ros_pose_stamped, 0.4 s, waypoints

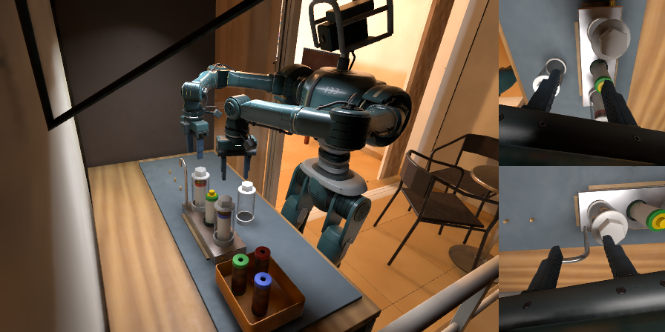R 504 -151 250, -1 1 -100, -16 99 1, 56. L 456 60 254, 0 0 -100, 96 -28 0, 56. Base. Camera 824 744 671, -47 -77 -44, -87 49 7
right_pose: {position: {x: 0.5042, y: -0.1513, z: 0.2495}, orientation: {x: 0.082, y: -0.997, z: -0.004, w: 0.004}}
right_gripper: {position: 0.0558}
left_pose: {position: {x: 0.4555, y: 0.0599, z: 0.2541}, orientation: {x: 0.799, y: 0.601, z: 0.000, w: 0.000}}
left_gripper: {position: 0.0562}
base: {forward: 0.0000, left: 0.0000, turn_left: 0.000}

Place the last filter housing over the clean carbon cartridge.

right_pose: {position: {x: 0.5049, y: -0.1830, z: 0.2493}, orientation: {x: 0.436, y: -0.900, z: -0.007, w: 0.003}}
left_pose: {position: {x: 0.4135, y: 0.0273, z: 0.2540}, orientation: {x: 0.535, y: 0.845, z: 0.000, w: -0.002}}
base: {forward: 0.0001, left: -0.0001, turn_left: 0.000}
